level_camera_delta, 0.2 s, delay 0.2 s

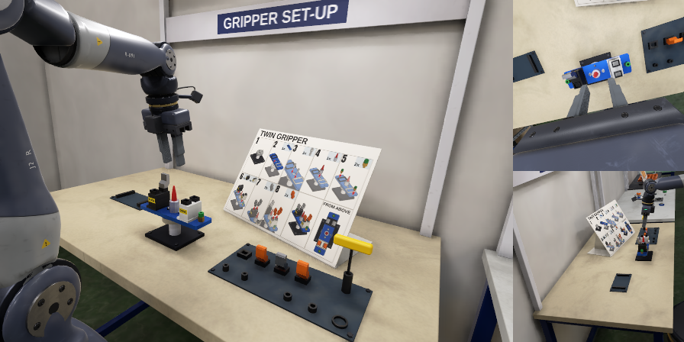R -193 158 667, 10 98 16, 84 0 -54, 36. Base. Camera 373, 1 26 97, 100 -5 0

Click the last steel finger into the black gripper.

R578532437515501490500 B500500500
